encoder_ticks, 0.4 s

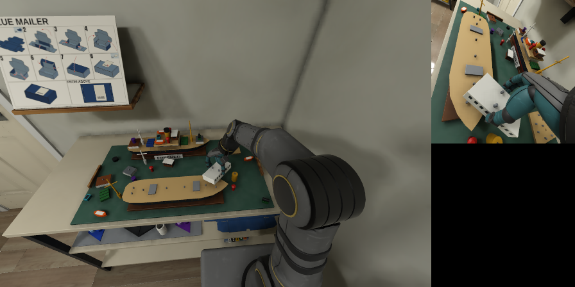R joints -6 8 2 112 28 48 -56, 429 116 113, -23 -9 -97, 63 74 -22, 54, tips 14 4 105, 17 70 105, 3 70 105. Torso joints 468. Base. Head -5 44. Camera 22 152 645, 72 -6 -69, -8 -100 0
1983,2144,2066,3318,2362,2598,1414,54,14,4,105,17,70,105,3,70,105,468,0,0,2048,1995,2543

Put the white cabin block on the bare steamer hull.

1719,2086,2140,3396,1788,2424,2457,39,14,16,104,17,62,105,3,66,104,468,0,0,2048,1994,2543
